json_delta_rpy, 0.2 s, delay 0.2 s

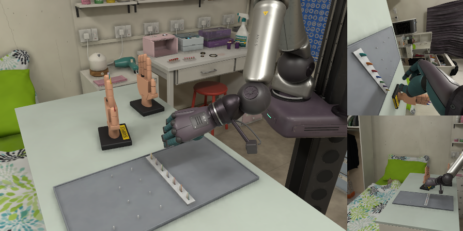R 488 300 123, 47 -52 -71, 83 55 14, 5, tips 15 32 124, 16 60 125, 6 43 75, -10 40 66, -21 39 59. Base. Camera 503 921 528, -3 -89 -46, -100 3 0

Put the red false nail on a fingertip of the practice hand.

{"arm": {"position": {"x": -0.3, "y": 2.2, "z": -15.4}, "rotation": {"roll": -0.2, "pitch": -0.3, "yaw": -0.1}}}
